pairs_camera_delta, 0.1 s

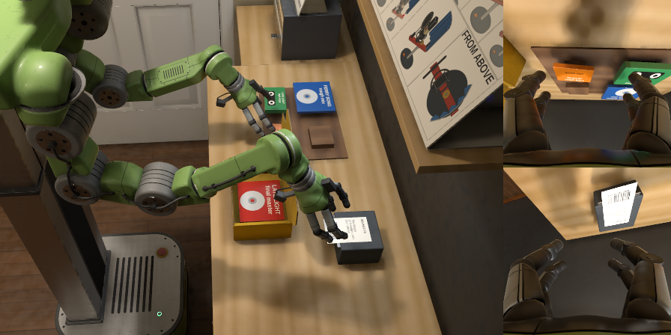R 195 120 1230, 56 61 56, 18 -75 63, 70, tips 18 -43 147, 18 42 147, -18 42 147, -18 -42 147. L 41 -162 1647, 56 51 66, -6 -76 64, 123, tips 18 70 147, 18 -70 146, -18 -69 147, -18 69 146. Base. Camera 1249, 1 -64 -77

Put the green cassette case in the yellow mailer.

R: position x=+0 y=+0 z=+0 rotation rx=+0.0 ry=+0.0 rz=+0.0 grip=+1 thumb thumb_x=+0 thumb_y=+0 thumb_z=+0 index index_x=+0 index_y=+0 index_z=+0 middle middle_x=+0 middle_y=+0 middle_z=+0 ring ring_x=+0 ring_y=+0 ring_z=+0 | L: position x=+19 y=-29 z=+23 rotation rx=+0.2 ry=-0.1 rz=-0.4 grip=-1 thumb thumb_x=+0 thumb_y=+0 thumb_z=+0 index index_x=+0 index_y=+1 index_z=+0 middle middle_x=+0 middle_y=+0 middle_z=+0 ring ring_x=+0 ring_y=+0 ring_z=+0 | base forward=+0 left=+0 turn_left=+0.0
